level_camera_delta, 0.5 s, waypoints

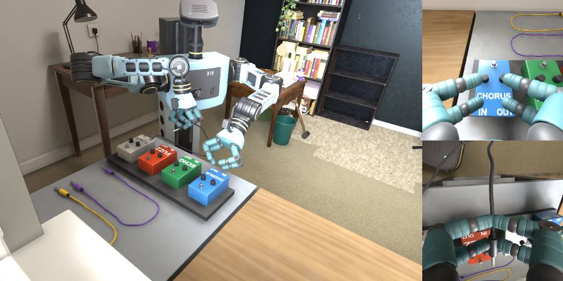R -57 456 850, 15 98 -16, 77 -21 -60, 0, tips 19 -5 108, 19 5 107, -19 12 108, -19 -11 108. L 39 475 657, -47 60 -65, -81 0 59, 23, tips 19 20 109, 19 -20 109, -19 -20 109, -19 20 109. Base. Camera 1324, 3 50 86, 100 -6 0

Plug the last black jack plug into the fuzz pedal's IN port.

R511599532511495506500t500513489i500482483m500480481r500519482 L500500500500500500499t500500500i500500500m500500500r500500501
